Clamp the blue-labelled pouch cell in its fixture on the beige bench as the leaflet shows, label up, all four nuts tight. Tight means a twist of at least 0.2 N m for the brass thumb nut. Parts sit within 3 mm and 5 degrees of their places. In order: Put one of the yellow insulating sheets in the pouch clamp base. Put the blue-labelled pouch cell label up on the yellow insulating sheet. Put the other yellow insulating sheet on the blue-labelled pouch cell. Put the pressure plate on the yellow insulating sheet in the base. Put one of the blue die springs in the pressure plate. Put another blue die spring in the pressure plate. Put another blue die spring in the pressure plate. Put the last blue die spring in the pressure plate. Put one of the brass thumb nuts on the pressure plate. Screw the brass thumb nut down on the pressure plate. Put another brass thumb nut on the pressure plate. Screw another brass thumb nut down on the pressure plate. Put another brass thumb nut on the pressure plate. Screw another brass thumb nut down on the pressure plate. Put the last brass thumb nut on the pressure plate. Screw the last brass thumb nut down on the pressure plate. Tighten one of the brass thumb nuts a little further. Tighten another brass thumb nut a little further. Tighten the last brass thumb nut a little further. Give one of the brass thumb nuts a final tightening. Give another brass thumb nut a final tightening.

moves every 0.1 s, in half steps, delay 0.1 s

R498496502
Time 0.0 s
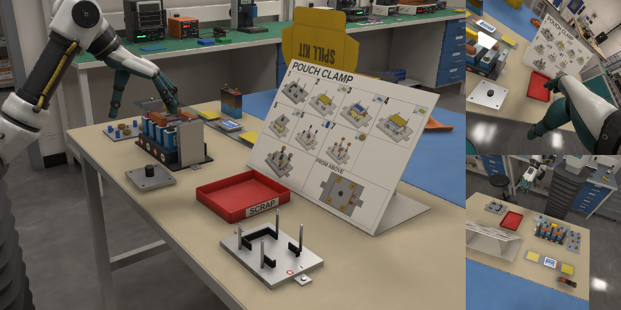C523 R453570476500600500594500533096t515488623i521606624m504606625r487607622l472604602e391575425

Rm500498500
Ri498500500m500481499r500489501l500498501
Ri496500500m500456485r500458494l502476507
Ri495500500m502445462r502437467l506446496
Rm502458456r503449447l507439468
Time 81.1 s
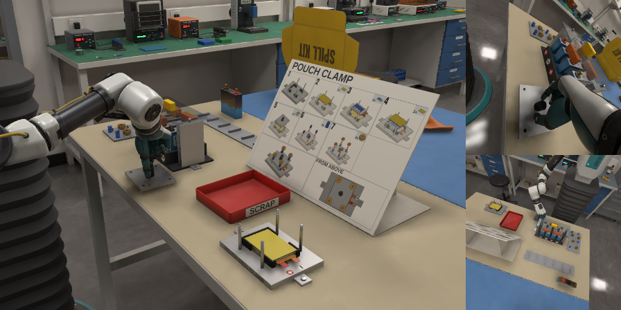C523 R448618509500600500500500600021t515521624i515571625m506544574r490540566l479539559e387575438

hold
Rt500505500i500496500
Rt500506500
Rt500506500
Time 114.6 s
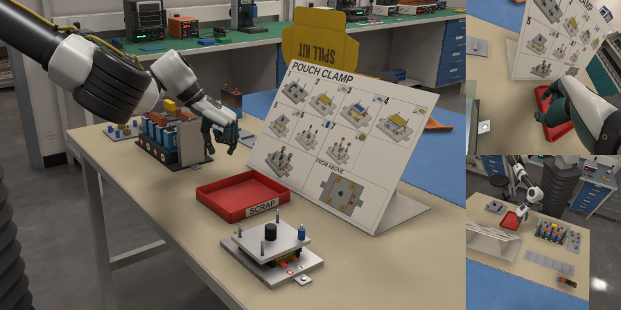C523 R492605505499600501600501491015t515525625i515568626m506543574r490541566l478540559e449544429

hold
hold
hold
hold
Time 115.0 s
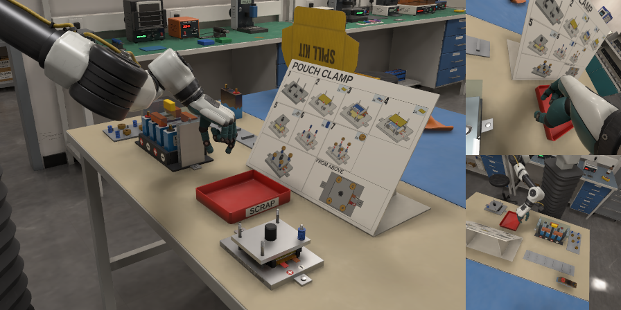C523 R491605506500600500600500491015t515525625i515568626m506543574r490541566l478540559e449543429

hold
hold
R491480515500498500500
R486462531
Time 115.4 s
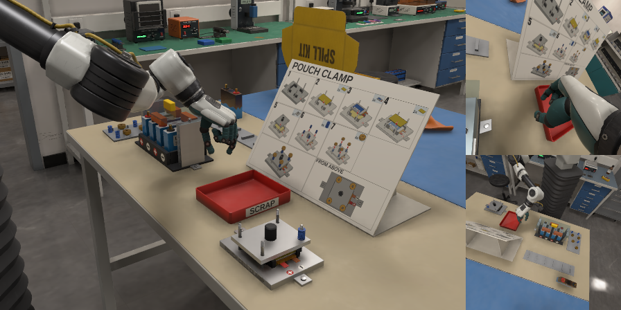C523 R491605506500600500600500491015t515525625i515568626m506543574r490541566l478540559e449544429

R474444556500496500500
R462434575500494500500
R453430588500492500500
R451432592500494498500
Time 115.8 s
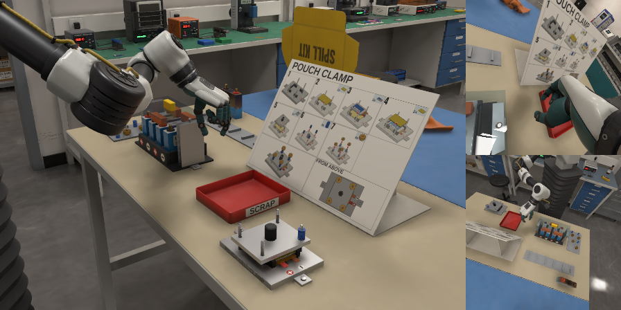C523 R486592518499600501600501494015t515525625i515568626m506543574r490541566l478540559e441559444

R450432596500494498500
R449434594498494500500
R447436593500494500500
R443438593500496498500
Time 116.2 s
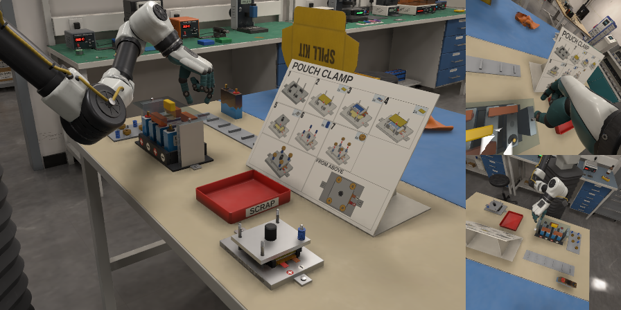C523 R475579539499600501600501499015t515525625i515568626m506543574r490541566l478540559e425569476

R437446591
R429456590500502498500
R419472585500508498500
R410486580500512500500
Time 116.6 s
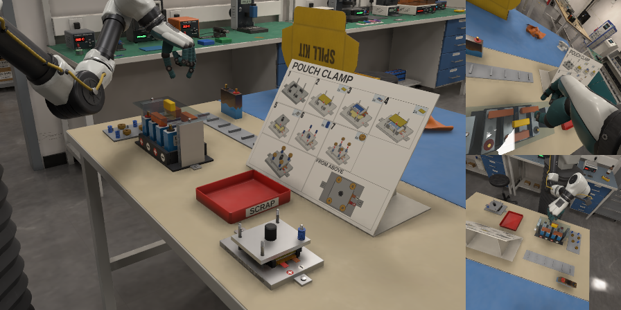C523 R462568559500600500600500499015t515525625i515568626m506543574r490541566l478540559e406564501

R401506566500518500500
R398524554502524500500
R395540541502526500500
R398550530500528500500
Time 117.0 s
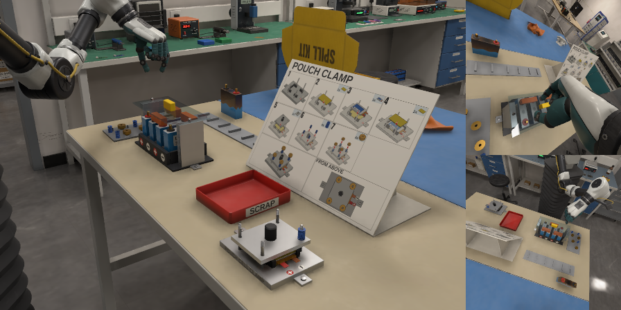C523 R441572573500600500599500484015t515525625i515568626m506543574r490541566l478540559e387560511

R404562524500528500500
R413568521500524500500
R427574518500520502500
R439580515500518502500
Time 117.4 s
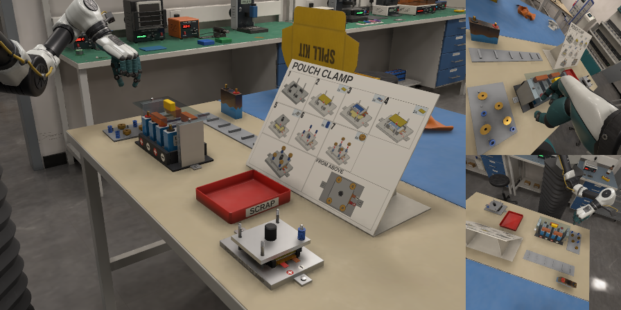C523 R421586578501600500594499465015t515525625i515568626m506543574r490541566l478540559e375558513

R457584510500512500500
R470582504500508500500
R484568501
R492546501
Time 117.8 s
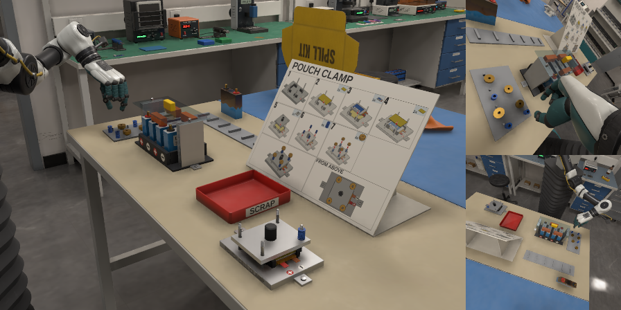C523 R413604580500600499590499457015t515525625i515568626m506543574r490541566l478540559e373558513

R498522498
hold
hold
hold
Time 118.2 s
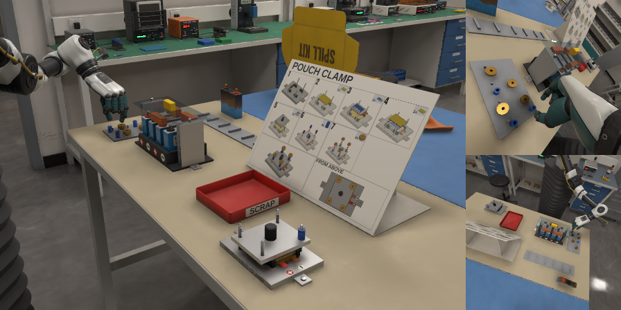C523 R413609581500600500590500457015t515525625i515568626m506543574r490541566l478540559e373558513

hold
hold
hold
R498494496
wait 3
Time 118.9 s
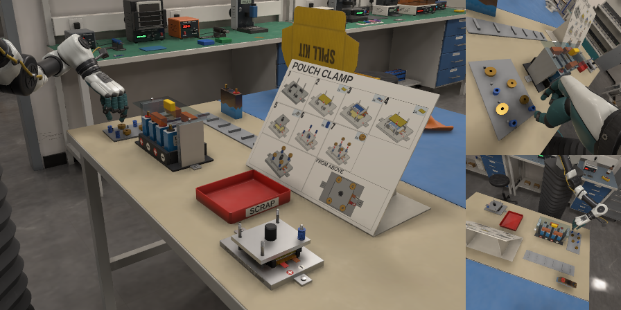C523 R413609580500600499591500457015t515525625i515568626m506543574r490541566l478540559e373558513

R500514498
R502530496502500500500
R502538494
R500536496
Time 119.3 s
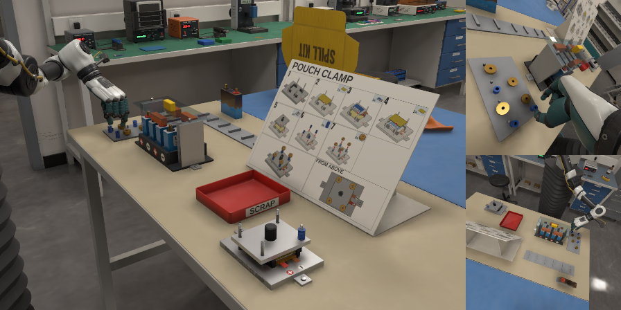C523 R413614580500600500590500457015t515525625i515568626m506543574r490541566l478540559e373559512

R498530498
R498522498
R498512498
hold
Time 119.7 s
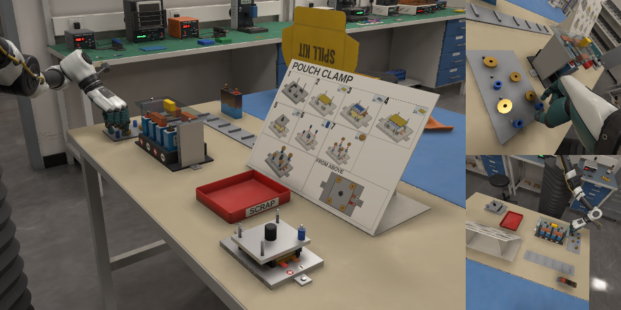C523 R413620580500600500590500457015t515525625i515568626m506543574r490541566l478540559e374559513

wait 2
Rt500506500i500494500
hold
Rt500506500i500494500
Rt500505500i501494500
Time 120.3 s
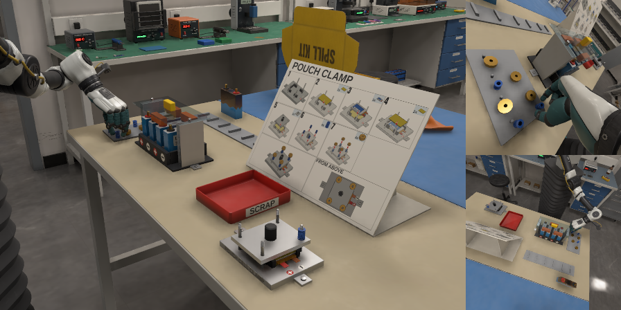C523 R413620580500600500590500457008t515530625i516563626m506543574r490541566l478540559e374559513

Rt500505500i501494500
Rt500505500i501494500
Rt500502499i500497499
Rt500506497i500493497m500500499r500500498l501500499
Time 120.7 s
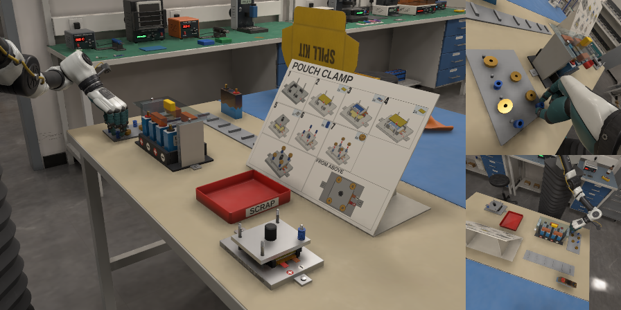C523 R413620580500600500590500457003t515533625i516559627m506543574r490541566l478540559e374559513

Rt501509497i501490496m501500497r500500497l501500497
Ri501491497
R498484498m500500497r500500497
R498460498m500500497r500500497l500500498
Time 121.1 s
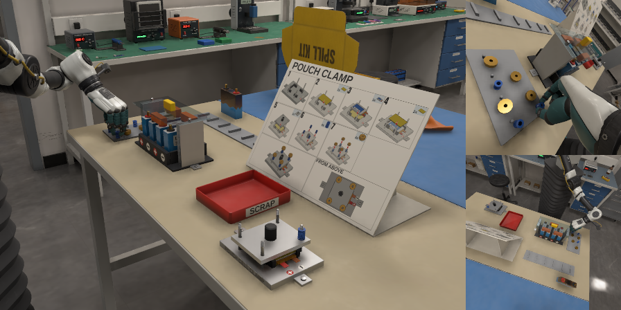C523 R413620580500600500590500457002t515534624i516558625m507543571r490540564l479540556e374559512

R500428504m500500497l500500498
R503398512498498500500m500500497r500500497l500501498
R515384513498494500500
R536388503498490498500t500509497m500500497r500500497l500501498
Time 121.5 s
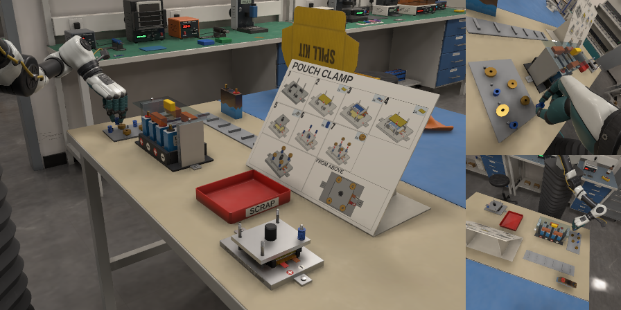C523 R414603581500600500591500459002t516534624i516558625m506544568r491540560l479540554e374557514

R561406483498488498500
R583432455500484498500m500500497r499501498l500501498
R595456434500482500500
R600468426500484500500
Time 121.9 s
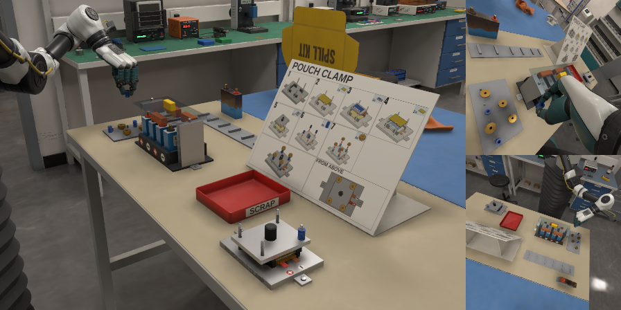C523 R429586576501600500595499468002t516534624i516558626m507544565r490541558l478541552e383562509

R598474424502484498500m500501498r500501499l500500499
R596478422502482498500
R594482420500484498500
R594488418500488500500r500501499
